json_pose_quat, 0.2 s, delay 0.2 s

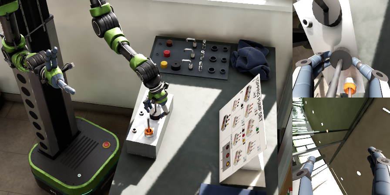R 491 -375 628, 68 -24 69, -65 24 72, 126, tips 0 -75 146, 12 74 147, -12 74 147. L 605 12 135, -13 1 -99, 99 -5 -13, 46, tips 0 32 145, 12 -31 146, -12 -30 146. Base. Camera 1313 -1075 1551, -40 58 -71, 84 55 -3
{"right": {"position": [0.491, -0.375, 0.628], "rotation": [0.754, 0.319, 0.226, 0.528], "gripper": 0.126, "thumb": [0.000, -0.075, 0.146], "index": [0.012, 0.074, 0.147], "middle": [-0.012, 0.074, 0.147]}, "left": {"position": [0.605, 0.012, 0.135], "rotation": [0.051, -0.724, -0.687, 0.044], "gripper": 0.046, "thumb": [0.000, 0.032, 0.145], "index": [0.012, -0.031, 0.146], "middle": [-0.012, -0.030, 0.146]}, "base": [0.000, 0.000, 0.000]}

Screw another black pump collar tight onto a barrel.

{"right": {"rotation": [0.754, 0.320, 0.226, 0.528]}, "left": {"position": [0.606, 0.012, 0.135], "rotation": [0.046, -0.792, -0.607, 0.038], "gripper": 0.031, "thumb": [0.000, 0.014, 0.140], "index": [0.012, -0.019, 0.144], "middle": [-0.012, -0.019, 0.144]}}
